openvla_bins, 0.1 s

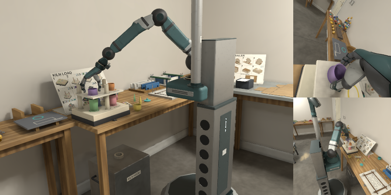R -325 -46 1519, 3 96 29, -99 7 -14, 70, tips 16 4 124, 21 89 126, 4 89 126. Base. Camera 1326, -3 -97 -25

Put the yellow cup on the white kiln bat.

128 115 125 128 128 128 184 128 128 128 128 128 128 128 128 128 128 128 128
